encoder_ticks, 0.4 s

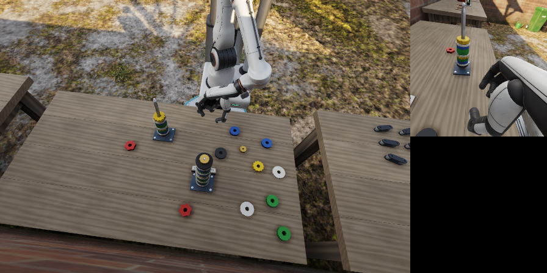R joints -28 -16 142 -71 90 139, 399 -32 103, 41 -16 -90, -33 -94 2, 33, tips 22 29 161, 22 104 163, 9 62 105, -14 57 94, -30 55 84. Torso joints 357. Base. Camera 922 -24 853, -49 -2 -87, -11 99 4
1726,1869,3664,1246,3076,3630,33,22,29,161,22,104,163,9,62,105,-14,57,94,-30,55,84,357,0,0,2048

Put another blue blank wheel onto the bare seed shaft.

1564,1942,3660,1285,3031,3719,33,22,29,161,22,104,163,9,62,105,-14,57,93,-30,55,84,357,0,0,2048
